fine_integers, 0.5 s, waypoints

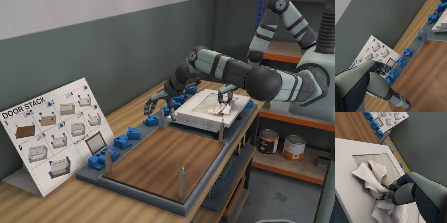R 424 -80 110, 1 0 -100, 97 25 1, 1, tips 13 29 105, 18 42 105, 4 43 106, -11 38 102. L 511 379 219, 0 0 -100, -99 12 0, 81, tips 13 10 103, 18 -89 104, 3 -89 105, -11 -90 102. Base. Camera 14 1345 716, 40 -82 -41, -89 -45 3
42383,-8008,11020,19104,24788,132,73,1307,2894,10545,1794,4195,10546,370,4260,10602,-1053,3821,10185,51139,37851,21886,20858,-23458,-11,8060,1262,1028,10332,1774,-8898,10427,337,-8948,10526,-1055,-9013,10209,0,0,0

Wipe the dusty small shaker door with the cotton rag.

42322,-2715,10769,19121,24860,155,0,1678,6251,8885,1526,2200,9549,424,3186,10011,-1041,3869,10259,51171,37968,21837,20854,-23449,-2,8060,1261,1028,10332,1774,-8899,10427,337,-8948,10526,-1056,-9013,10209,6,29,4
